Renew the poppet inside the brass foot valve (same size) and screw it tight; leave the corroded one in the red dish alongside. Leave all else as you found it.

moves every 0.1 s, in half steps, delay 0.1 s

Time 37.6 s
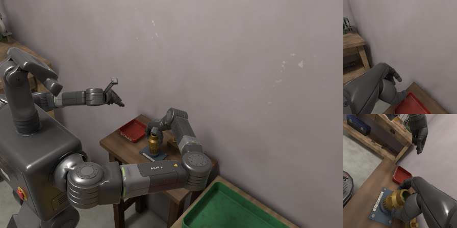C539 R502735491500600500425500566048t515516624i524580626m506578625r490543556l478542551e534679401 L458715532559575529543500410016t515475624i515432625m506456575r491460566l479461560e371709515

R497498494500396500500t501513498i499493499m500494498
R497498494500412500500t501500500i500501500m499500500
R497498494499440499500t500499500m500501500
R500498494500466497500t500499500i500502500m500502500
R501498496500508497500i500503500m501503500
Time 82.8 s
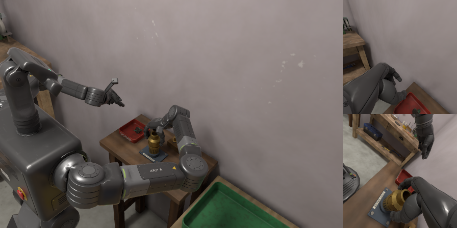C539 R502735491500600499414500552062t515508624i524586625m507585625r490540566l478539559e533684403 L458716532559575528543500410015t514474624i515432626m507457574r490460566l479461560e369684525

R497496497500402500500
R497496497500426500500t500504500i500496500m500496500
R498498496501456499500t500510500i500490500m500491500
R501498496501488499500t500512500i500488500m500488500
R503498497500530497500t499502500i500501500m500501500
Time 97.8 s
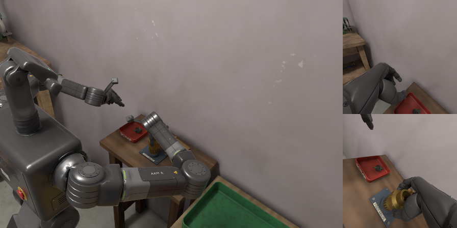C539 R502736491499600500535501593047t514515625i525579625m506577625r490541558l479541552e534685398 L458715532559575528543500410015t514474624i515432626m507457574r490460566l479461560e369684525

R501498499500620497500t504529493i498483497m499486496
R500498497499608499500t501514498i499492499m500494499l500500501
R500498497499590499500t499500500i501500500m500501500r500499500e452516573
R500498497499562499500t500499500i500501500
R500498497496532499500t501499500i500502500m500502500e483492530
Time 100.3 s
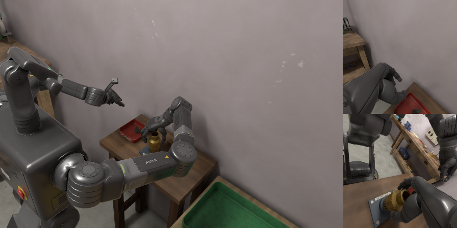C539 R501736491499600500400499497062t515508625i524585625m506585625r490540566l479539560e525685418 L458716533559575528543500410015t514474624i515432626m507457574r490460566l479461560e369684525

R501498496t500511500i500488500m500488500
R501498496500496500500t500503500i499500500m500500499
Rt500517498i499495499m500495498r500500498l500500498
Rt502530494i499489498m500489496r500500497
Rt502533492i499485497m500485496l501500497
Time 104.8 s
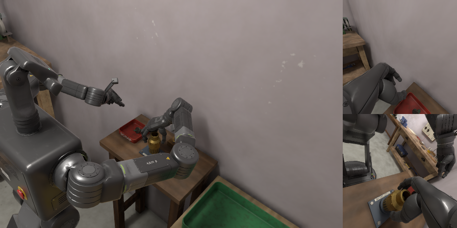C539 R502736491499600500400499504062t515508625i524586626m506585625r490540566l479540559e526685416 L458716533559575528543500410015t514474624i515432626m507457574r490460566l479461560e369684525

R500498497501476499500t500511500i500488500m500488500
Rt499500500i500496500m500496500
R500498497499498499500t500510499m500498499r500501498l500500499
Rt501524496i499494499m500492497r500500497l500500497
Rt502535492i498487498m500486496r500500497
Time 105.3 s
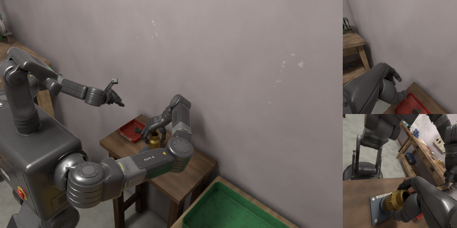C539 R502736491500600500401500487052t516511625i524579626m506579625r490540565l479540559e522684422 L458715533559575528543500410015t514474624i515432626m507457574r490460566l479461560e369684525

Rm500485496r500500497
R497498494500514500500t504535491i498481496m500480495r500500497l501500498
R497498492500536500500m500481495r500500497l501501498e525502464
R497498492500562500500t505535491m500483495r500500497l500501498e539504440
R498498493500582500500m500484495r500500497l500500498e544506423
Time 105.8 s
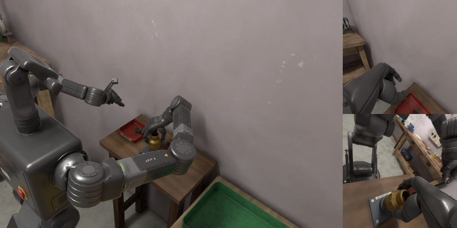C539 R502736491500600500400500503047t512515624i524577625m505576625r490540561l479540555e524684419 L458716533559575528543500410015t514474624i515432626m507457574r490460566l479461560e369684525

R497498494500596500500t508535491i498483497m500485496l500500498
R497498494500602500500t508533492i498484497r500501498l500500498
R497498494501600501500t508532492m501486496l500501498
R496498496501594501500t507531492r499501498e525480444
R496498496501584501500t507530493r499501499
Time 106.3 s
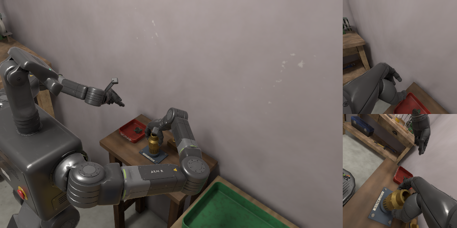C539 R502736491500600500433501575047t513515624i524577625m505576625r491541558l479541552e533684400 L458716533559575528543500410015t514474624i515432626m507457574r490460566l479461560e369684525

R496498496501576501500i497484497l500501499
R494498497501570501500
R496498499500568500500t510529493i497485497m500486496r500502499
R496498499500558500500
R499498499500484500500t513529493
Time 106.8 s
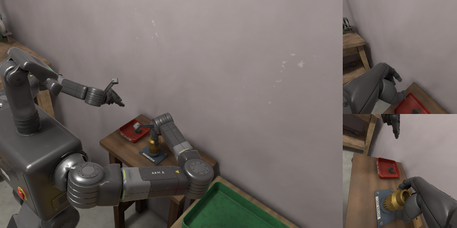C539 R502736491500600500488500599046t508515624i524577625m507577625r490542556l478542551e536681395 L458715532559575528543500410015t514474624i515432626m507457574r490460566l479461560e369684525

Rt518529494
hold
hold
hold
R494498497500518500500
R494498497500532500500
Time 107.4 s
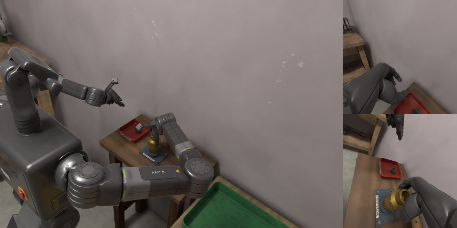C539 R502736491501600500476500597047t514515624i524577625m506576625r490543556l478542551e536680395 L458716532559575528543500410015t514474624i515432626m507457574r490460566l479461560e369684525

R494498497501540501500t512531492i498484497
R497498497501540501500
R497498497501530501500t519530493
hold
Rt523528493i495485497
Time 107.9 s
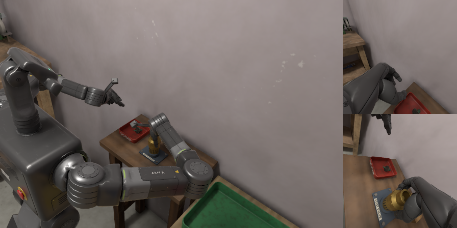C539 R502736491500600500500500600045t506516623i526576625m507577625r490543556l478542551e536682395 L458715533559575528543500410015t514474624i515432626m507457574r490460566l479461560e369684525

Rt522527494i495486497
Rm499487496
Rt512513499i497493499m499493499
Rt500501500i500500501m501500500
R496496499t500499500i500501500m501501500
Rt501499500i500502500m500501500
Rt502498500m500502500
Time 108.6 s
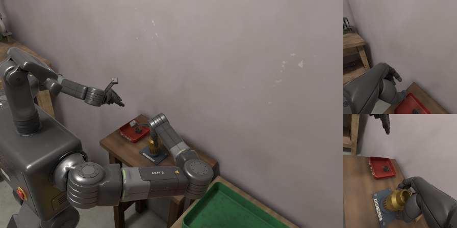C539 R502736491500600500502500600048t504515623i527577626m507578625r490543556l478542551e536682395 L458715532559575528543500410015t514474624i515432626m507457574r490460566l479461560e369684525

Rt502498500i500503500m500502500
Rt507492501i499509500m500509500r500498503l500498503
Rt510488501i498512500m500511500r500497504l500499503
Rt510490501i498508500m500508500r500498506l501498506
Rt505497500i498503500m500503500l500500504
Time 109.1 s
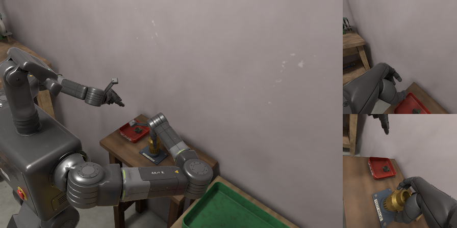C539 R502736491500600500503500600065t510506624i526586626m506587625r490541558l478541553e536682396 L458715532559575528543500410015t514474624i515432626m507457574r490460566l479461560e369684525

Rr500500504l500500503
Rt500502500r500500504l500500502
Rr500500504
Rr500500505
Rr500500505l501500501
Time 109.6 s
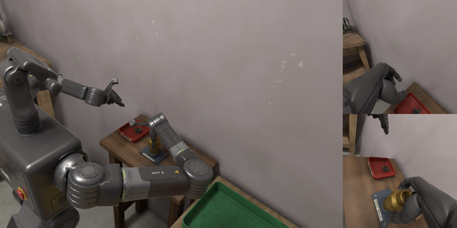C539 R502736491500600500504500600071t515504624i524590626m506590625r490540564l478540558e536682396 L458715533559575528543500410015t514474624i515432626m507457574r490460566l479461560e369684525

R499496499
R499486499l500499501
R499468499l500499501
R500446497
R500422497r500500499
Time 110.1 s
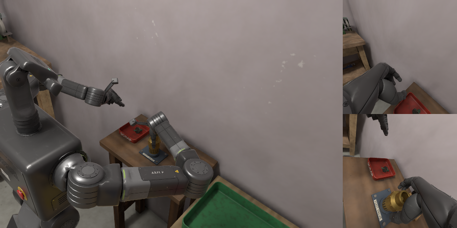C539 R502733491500600500503500600071t515504624i524590626m506590625r490540569l478539559e536681396 L458716533559575528543500410015t514474624i515432626m507457574r490460566l479461560e369684525

R506414484504500496500r500500498
R518416462512500490500
R532432439521500484500r500500498
R537448428526500481500e517482396
R539460422527500479500
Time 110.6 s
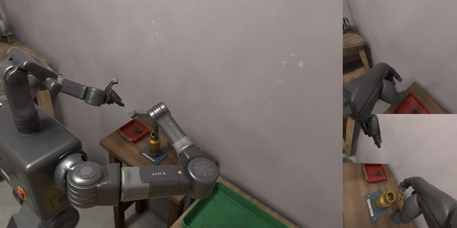C539 R505715485506599508503492600071t515504624i524590626m506590625r490540567l479539560e539673387 L458716533559575528543500410015t514474624i515432626m507457574r490460566l479461560e369684525

R539464419527500479500r500500499
R538466424527500479500
R534468431526500481500
R528476444521500484500
R520482458515500490500
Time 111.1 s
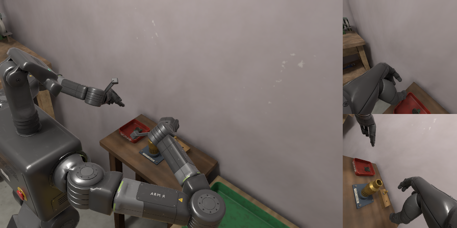C539 R516705467524592532500467595071t515504624i524590626m506590625r490540566l479539560e538672357 L458715532559575528543500410015t514474624i515432626m507457574r490460566l479461560e369684525

R510488477508500494500
R504494493
hold
R499500501500500500500
hold
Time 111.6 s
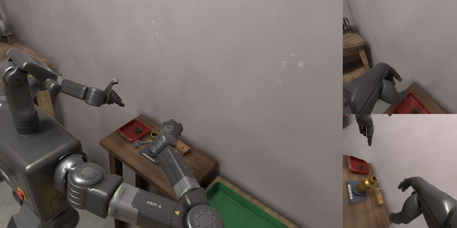C539 R519703462529588538498461592071t515504624i524590626m506590625r490540566l479539560e536671348 L458715532559575528543500410015t514474624i515432626m507457574r490460566l479461560e369684525

R499498499
hold
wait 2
R497498503
hold
hold
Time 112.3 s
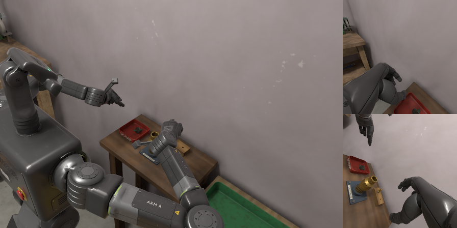C539 R519703462529588538498461592071t515504624i524590626m506590625r490540566l479539560e536672348 L458715532559575528543500410015t514474624i515432626m507457574r490460566l479461560e369684525

hold
hold
hold
hold
hold
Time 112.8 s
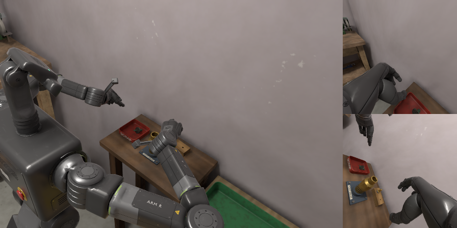C539 R519703462529588538498461592071t515504624i524590626m506590625r490540566l479539560e536672348 L458715532559575528543500410015t514474624i515432626m507457574r490460566l479461560e369684525

hold
hold
hold
hold
hold
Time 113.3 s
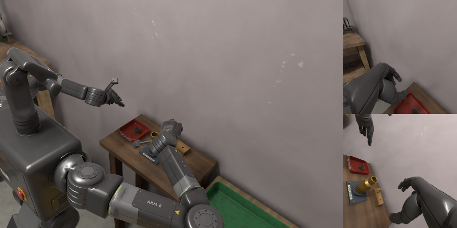C539 R519703462529588538498461592071t515504624i524590626m506590625r490540566l479539560e536672348 L458715532559575528543500410015t514474624i515432626m507457574r490460566l479461560e369684525

done
